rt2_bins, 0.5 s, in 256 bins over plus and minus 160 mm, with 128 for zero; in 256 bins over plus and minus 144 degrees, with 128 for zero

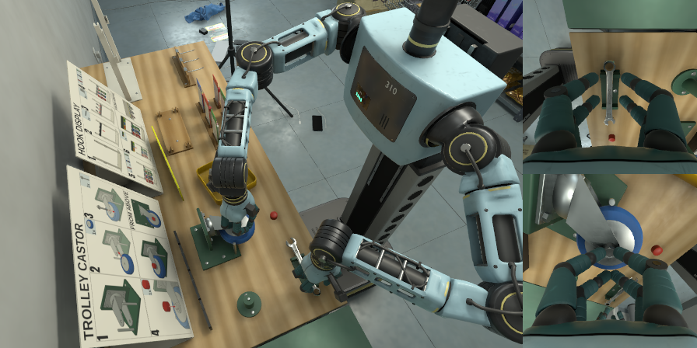R 493 61 902, -5 7 -100, -85 -53 0, 8, tips 18 -12 130, 19 12 130, -19 8 128, -19 -5 128. L 371 257 873, 0 0 -100, 100 0 0, 29, tips 19 22 131, 19 -23 131, -19 -23 131, -19 22 131. Base. Camera 596 440 1672, -23 -54 -81, -93 38 1

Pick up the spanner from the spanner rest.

0 138 129 128 128 128 90 255 128 128 128 128 128 128 128 128 128 128 128 128 128 129 102 128 128 129 189 128 128 128 128 128 128 128 128 128 128 128 128 128 128 128
